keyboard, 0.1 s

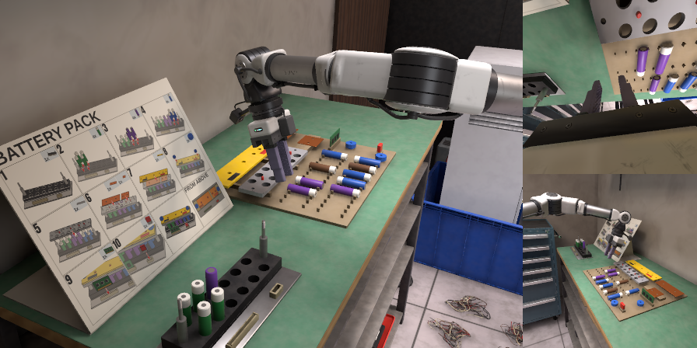R 47 471 932, 26 94 -23, 42 10 90, 31. Base. Camera 557, 0 45 89, 100 0 0

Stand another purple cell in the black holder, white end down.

> d8 f3 w14 e1 l4
